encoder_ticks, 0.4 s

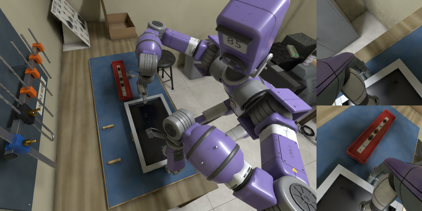R joints 144 45 -92 115 96 -104 161, 496 -145 77, 4 42 -91, 0 -91 -42, 44, tips 15 17 124, 21 76 125, 4 76 125, -13 77 122. L joints 148 49 -97 116 96 -101 156, 498 167 76, 3 -42 -91, -2 -91 42, 44, tips 15 -17 124, 21 -76 125, 4 -76 125, -12 -77 121. Torso joints 179. Base. Camera 620 340 660, -24 -57 -78, -94 34 4
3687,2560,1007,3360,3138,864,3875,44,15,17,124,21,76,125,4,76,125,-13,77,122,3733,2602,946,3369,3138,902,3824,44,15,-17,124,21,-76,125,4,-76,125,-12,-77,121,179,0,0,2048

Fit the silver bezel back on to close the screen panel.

3672,2561,1003,3369,3122,881,3881,29,15,17,124,21,72,125,3,72,124,-13,76,122,3720,2600,942,3375,3124,916,3832,30,15,-17,125,22,-71,125,4,-72,125,-12,-77,121,179,0,0,2048
